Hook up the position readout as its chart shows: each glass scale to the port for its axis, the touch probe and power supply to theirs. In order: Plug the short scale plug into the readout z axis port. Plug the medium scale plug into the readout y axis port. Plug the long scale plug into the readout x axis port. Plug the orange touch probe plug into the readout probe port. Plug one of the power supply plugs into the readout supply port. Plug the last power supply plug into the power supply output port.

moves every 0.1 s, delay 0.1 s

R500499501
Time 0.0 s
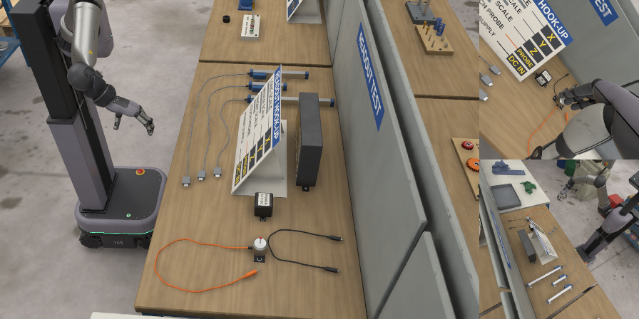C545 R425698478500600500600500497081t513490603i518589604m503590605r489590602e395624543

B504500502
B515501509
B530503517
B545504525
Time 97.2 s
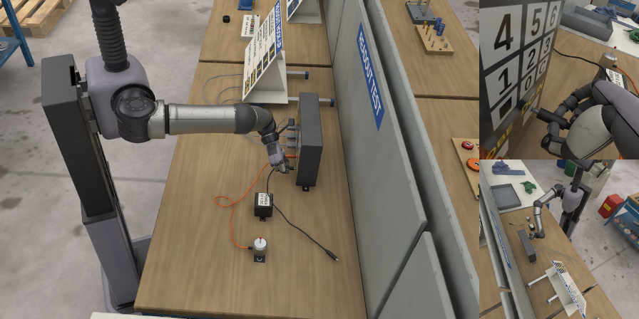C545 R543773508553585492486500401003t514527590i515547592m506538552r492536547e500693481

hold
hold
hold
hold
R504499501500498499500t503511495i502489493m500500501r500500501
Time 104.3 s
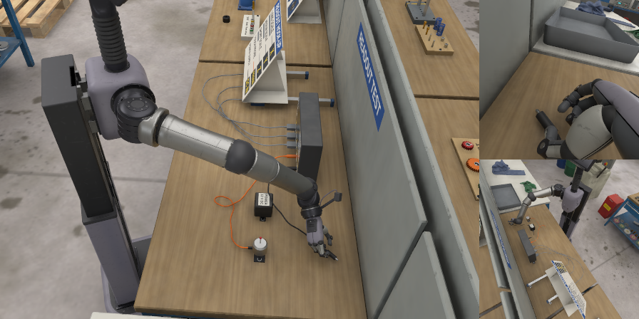C545 R569781429555581479465500406013t514522590i514558591m505536562r492534556e499698448

R503513499
hold
hold
R499501501
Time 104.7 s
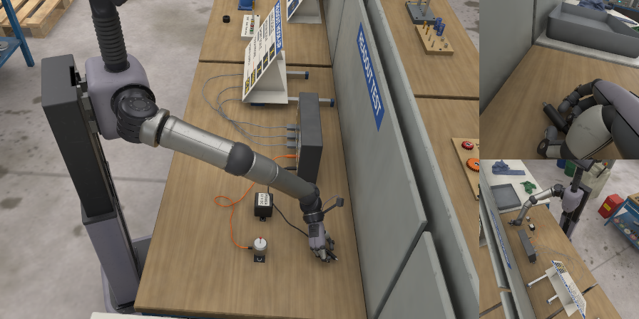C545 R571784429555581480465500406013t514522590i514558591m505536562r492534556e498702451

Rt500504500i500496500
Rt500505500i500495500
R499499500
Ri500495500
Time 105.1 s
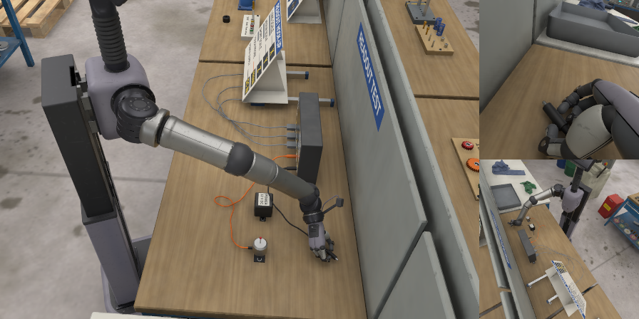C545 R570785429555581480465500406007t514525590i515554592m505536562r492534556e498702451

Ri500495500
Rt500497500i500497500
Rt500499499i500498498r500500499
Rt501502498i501497497m500500498r500500498
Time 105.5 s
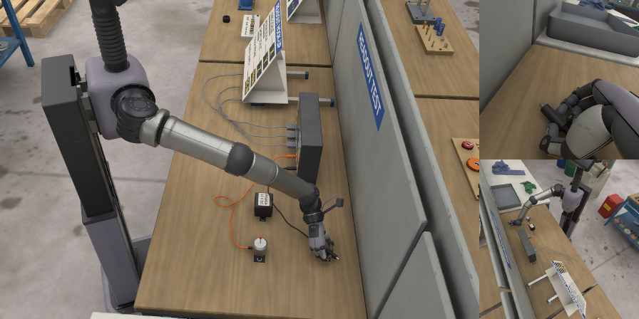C545 R570785429555581480465500406007t514524590i515551592m505536562r492534556e498702451

Rt501506498i501494497m501500497r500500497
Rt500503499i500497499
Rt500501500i500498500m500500497r500500498
Rt500502500m500500497r500500498
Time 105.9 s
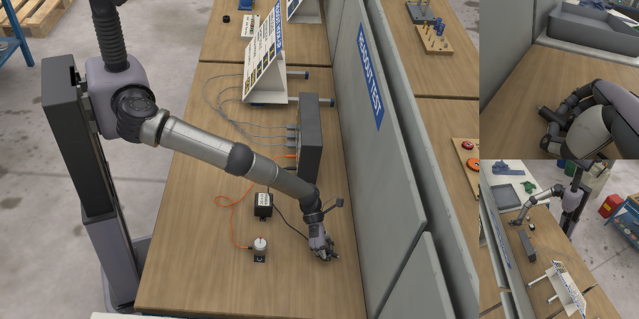C545 R570785429555581480465500406004t515526589i515549591m506536559r492534553e498702451

Rr500500498
Ri500497499m500501498r500500498
Rt500503499r500501498
hold
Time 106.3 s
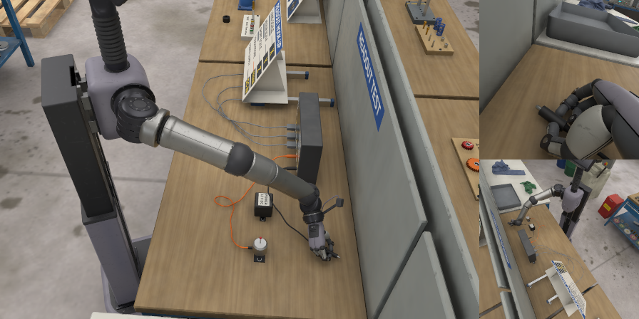C545 R570785429555581480465500406004t514526590i515549591m505537556r492534551e498702451

Rt500501500i500500499m500500501r500500501
Rt500497500i499505500m500501503r500499504
Rt500495502i499508501m500501504r500499505
Rt500494502i499508501r500500504
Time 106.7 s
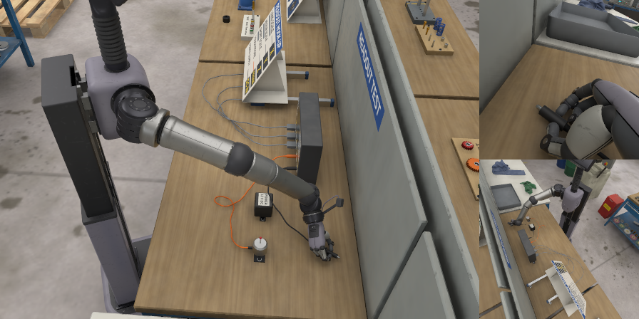C545 R570785429555581480465500406009t514524590i515553591m505538558r492534553e498702451

Rt500496500m500499504
Ri500502500
Rt500500499
Rt500505500i500496500
Ri500495500
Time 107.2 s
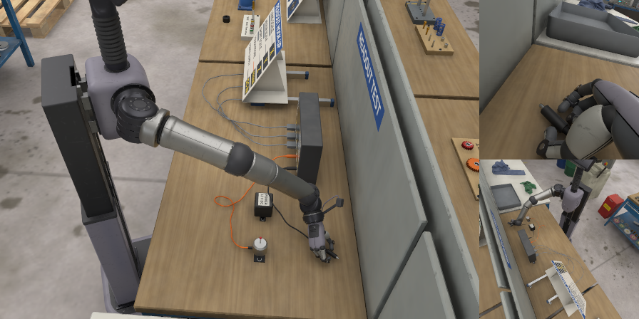C545 R570785429555581480465500406014t514521590i514558592m505537562r492534555e498702451

Ri500495500
Ri501495500
Ri500495500
Rt500502500i500495500
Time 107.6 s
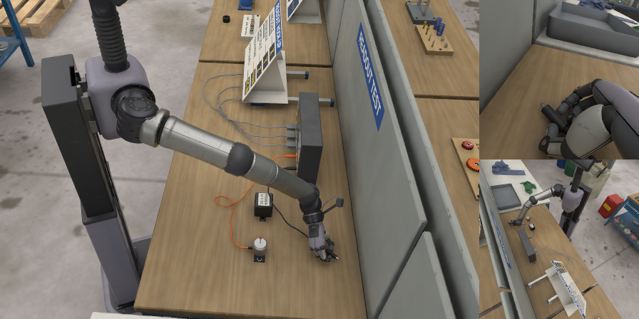C545 R570785429555581480465500406007t514525591i515553592m505537562r492534555e498702451

Rt500499499i500499499
Rt501501498i501498498m500500499r500500499
Rt501504498i501496497m500500497r500500497
Rt501505498
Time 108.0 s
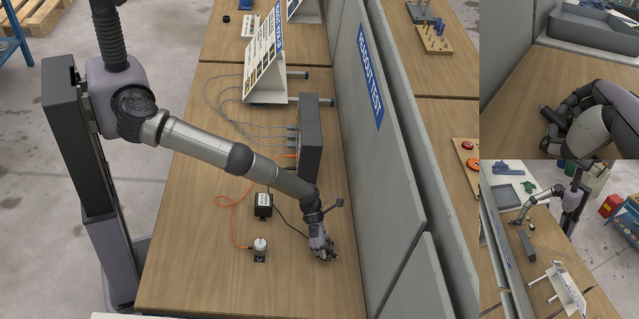C545 R570785429555581480465500406006t515525590i515550591m505537562r492534555e498702451

Rt501506498i501494498m500500497
Rm500500497r500500498
Ri501494498r500500498
Rt500506498m500500497r500500498
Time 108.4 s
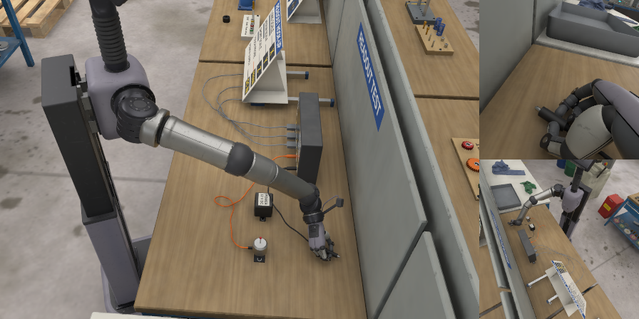C545 R570785429555581480465500406003t515527589i516548591m505537558r492534552e498702451

Ri501494497r500500498
Ri501493497m500500497r500500498
Rr500501498
R499498501
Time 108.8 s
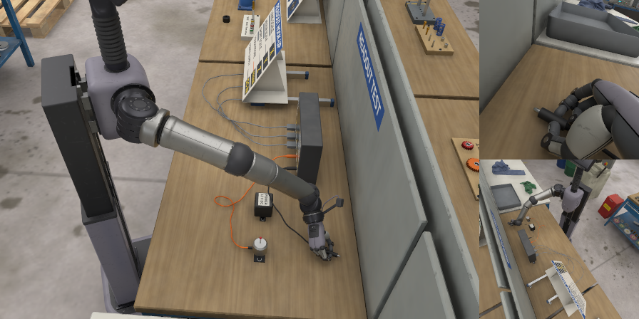C545 R570785429555581480465500406003t514527589i516548592m506537555r492534550e498702451

R499494501m500501498r500501498
R499489501
R499479501
R496471502
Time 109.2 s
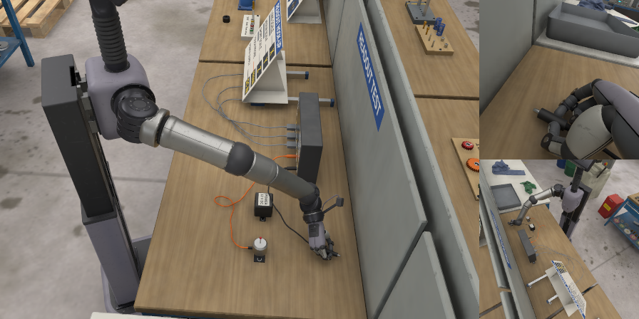C545 R570783429555581480465500406003t514527589i516548592m506538553r492535547e499700449

R486467506500499500500
R473469512500497500500
R457474519500496501500
R444479525500495501500
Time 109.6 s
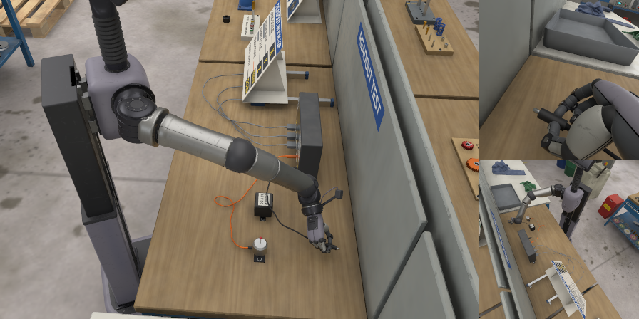C545 R566774431555581480467500406003t514527589i516548592m506538552r492535547e498688441

R436483529500494501500e487474467
R432485531500494501500e488481472
R431485532500493501500
R431485532500493501500
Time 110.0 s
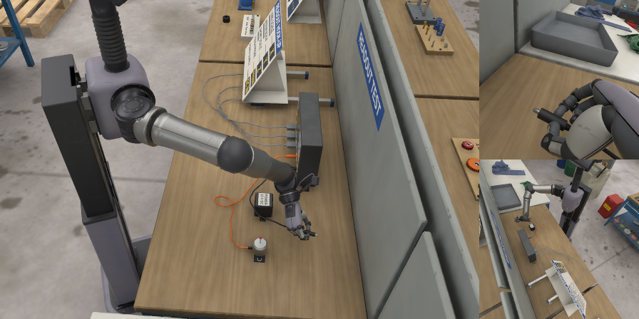C545 R547769440556582484473500404003t514527589i516548592m506538552r492535547e494680432

R430486532500493501500
R430486532500494501500
R431486532500494501500
R432487532500494501500
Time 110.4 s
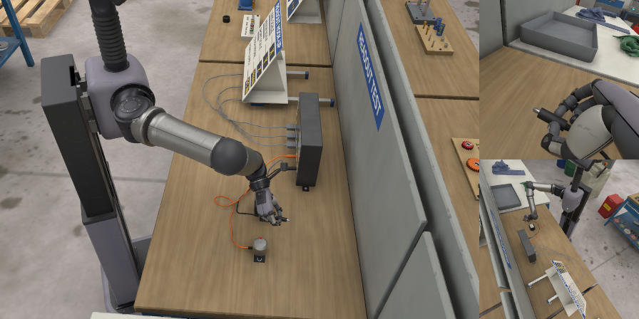C545 R526765450556582488480500402003t514527589i516548592m506538552r492535547e493678429

R435493534500494501500
R439502537500494502500
R446514542500494502500e522521550
R455524545500493502500e523524565
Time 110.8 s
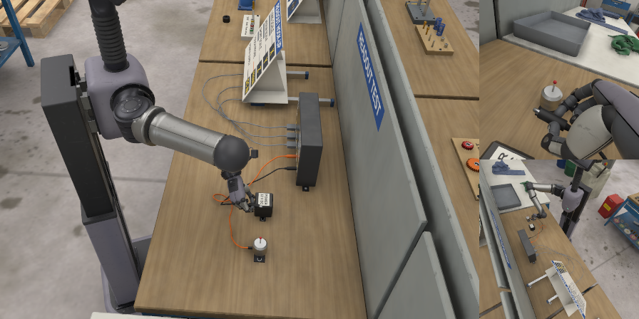C545 R506763460556583492486500401003t514527589i516548592m506538552r492535547e497681437

R469530541500493501500e519522568
R484532533500494501500
R501528520500495501500
R513522510
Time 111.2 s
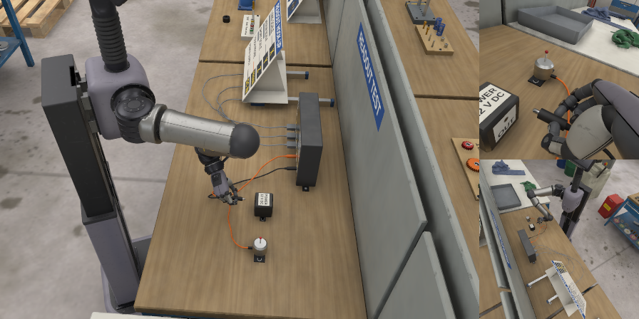C545 R497772473555583496493499400003t514527589i516548592m506538552r492535547e502688455

R516513503
R513507501
R508502500
hold
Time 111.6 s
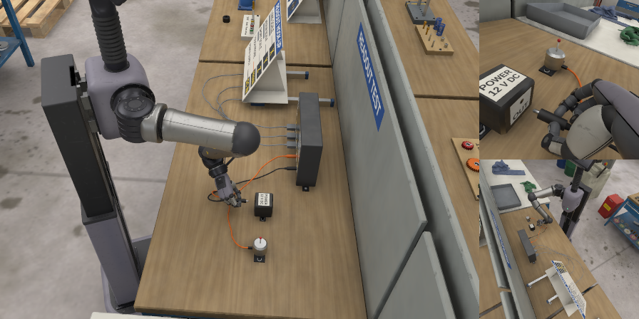C545 R501776474555584497495500400003t514527589i516548592m506538552r492535547e502689456

hold
hold
hold
R501499500500502500500
R504499500500504499500
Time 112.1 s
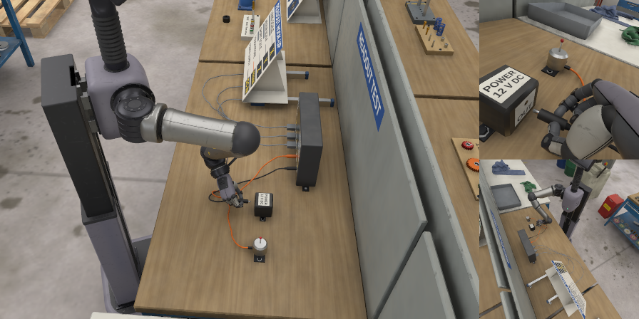C545 R503777474555584497495500400003t514527589i516548592m506538552r492535547e502688455

R506499500500505499500
R507499500500506498500
R507499500
R506499500
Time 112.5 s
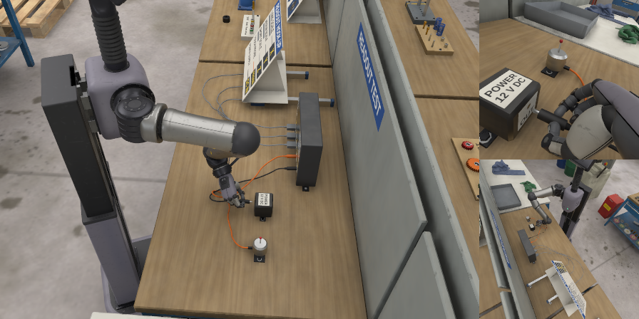C545 R504776473556583495490500400003t514527589i516548592m506538552r492535547e502688455

R505499500
R505499500
hold
hold
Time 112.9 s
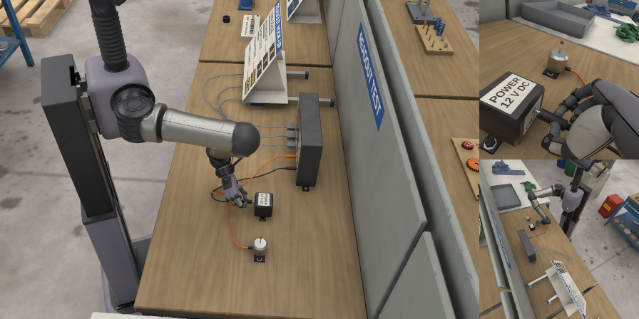C545 R506776473556583494489500401003t513527589i516548592m506538552r492535547e502688455

hold
hold
hold
hold
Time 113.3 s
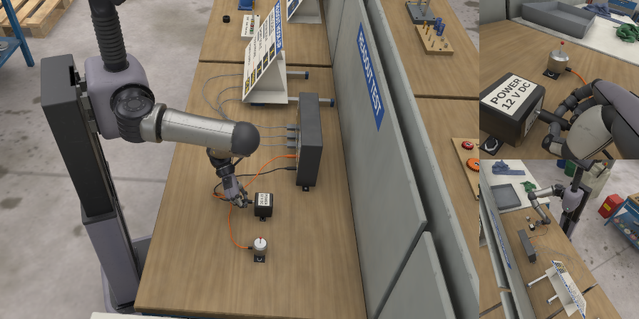C545 R506776473556583494489500401003t513527589i516548592m506538552r492535547e502688455

R504500501t503508497i502492495m500500501r500501500
R506500501t504514494i503487492r500501501
R508500501t504518491i503483488
R509499501
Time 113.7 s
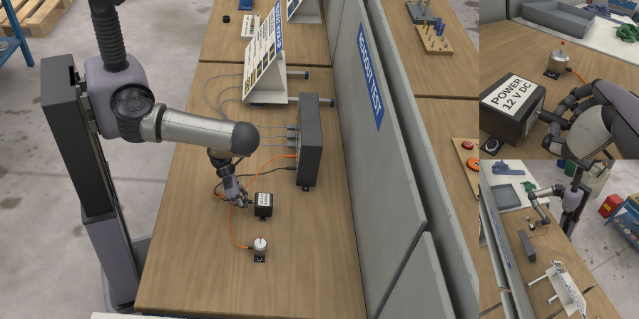C545 R507776473556583494489500401003t513528589i515548592m505538553r492536548e502688455

R509500501t504519490i504482487r500500499
R511500501t505518490m500500499
R512500501
R513500501
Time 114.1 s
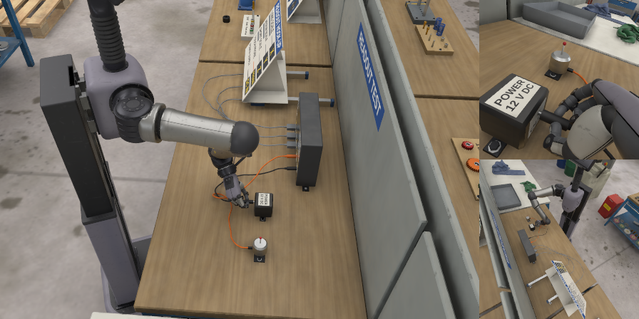C545 R508776473556583494489500401002t512528589i515548592m506538553r492536547e502687455

R512500501
hold
hold
R506500501
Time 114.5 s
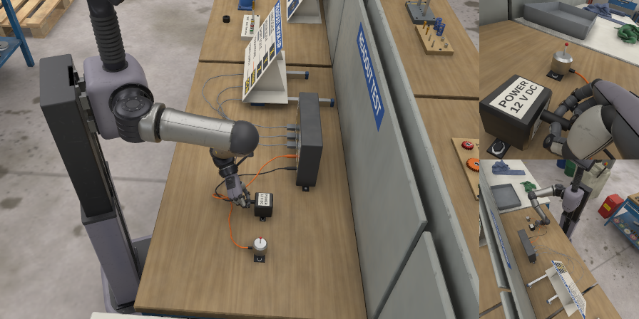C545 R509776473555583494489500401002t512528589i515548592m506538552r492536547e502687454

R503500501
R501500501
R498500501
R496500502
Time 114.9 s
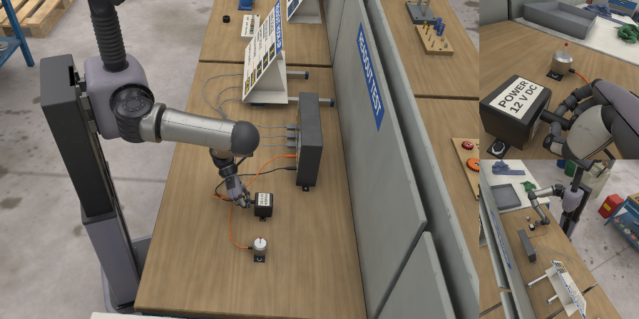C545 R508776473556583494489500401002t513528590i515548592m506538552r492536547e502687455

R495500502
hold
hold
hold
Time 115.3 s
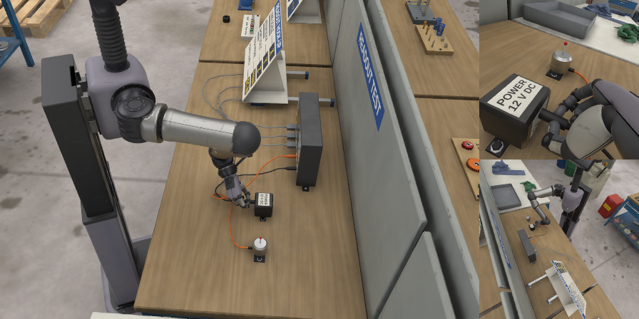C545 R508777473556583494489500401002t514528590i516548592m506538552r492536547e502687455

R499499501
R502499501t503514492i503486491
Rt501505498i501495498
Rt500499500i500501500
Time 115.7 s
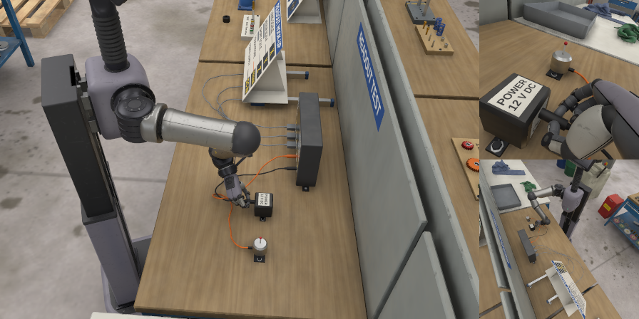C545 R508777473556583494489500401002t514528590i515548592m506538552r492536547e502687455

R502499501t500498500i500502500
Rt500496500i499503499
Rt500495500i499504499
Rt500494500i499508499m500499504r500499504
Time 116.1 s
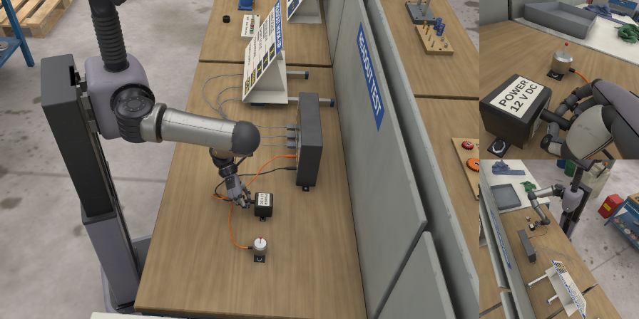C545 R509776473556583494489500401007t514525590i515551592m506538552r492536547e502687455

Rt500497501i499506500m500500505
Rt500499501m500500506r500500505
Ri500500501m500500505r500499505
R499499500i500499500m500500504
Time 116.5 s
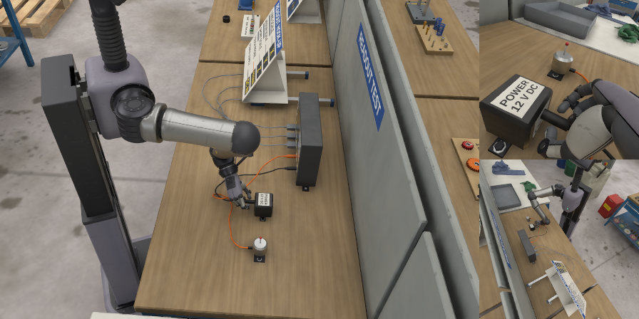C545 R509776473556583494489500401013t514522591i514557592m506537558r492535552e502687455

R498497501m500500502r500499503
R496493501m500500503
R491486501m500499503
R485479502
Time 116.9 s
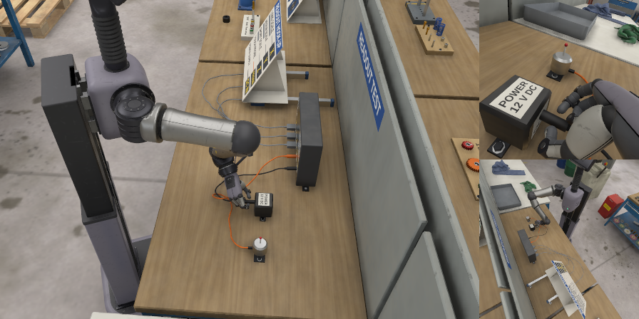C545 R508775473556583494489500401012t514522591i514556592m506537562r492534555e502686454

R477471502500501501500m500500501
R472464501501502503500t500496500i500504500
R472456498502504508500t499489501i499513500e497468482
R475449494503506513500t499487501i499514501e492457474
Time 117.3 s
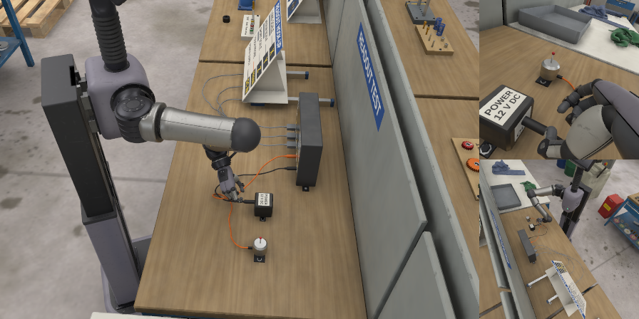C545 R500765474553584494487501401018t514519591i514560592m506537563r492534555e502681452

R481445491503508518500i499510501
R486446490504510521500
R490455491504509519500
R493467494503507514500t500499500
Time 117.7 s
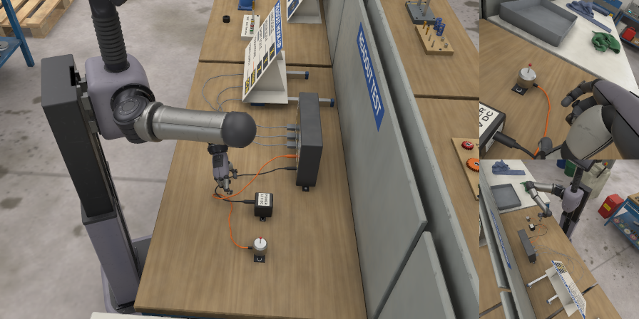C545 R495749470535593493478502402032t513509592i513570593m506537563r492534555e497667439

R496480497502503508500
hold
hold
hold
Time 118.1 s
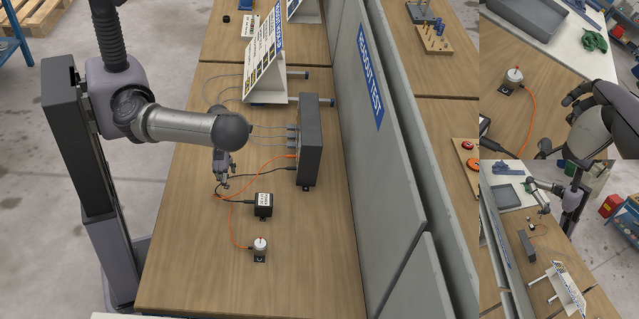C545 R494744469529596495475502403033t513508592i513570593m506537563r492534555e494664434

hold
hold
hold
hold
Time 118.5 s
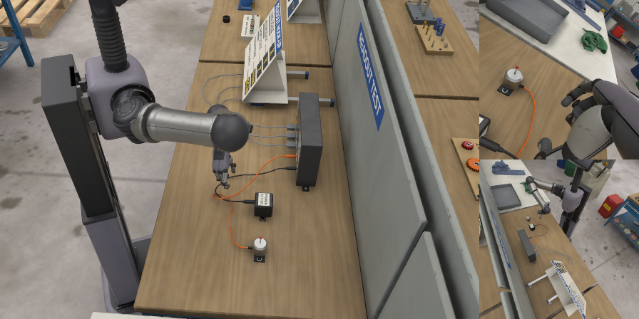C545 R494744469529596494475502403033t513508592i513570593m506537563r492534555e494664434

hold
hold
hold
hold
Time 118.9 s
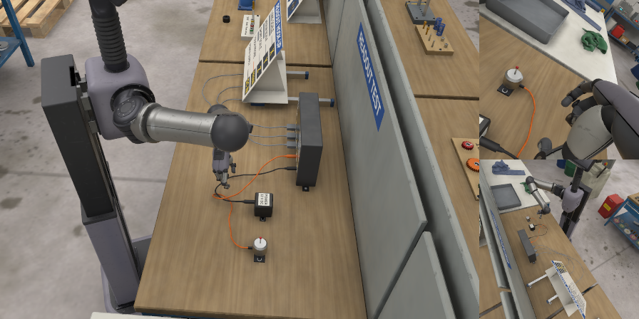C545 R494744469529596494475502403033t513508592i513570593m506537563r492534555e494664434

done
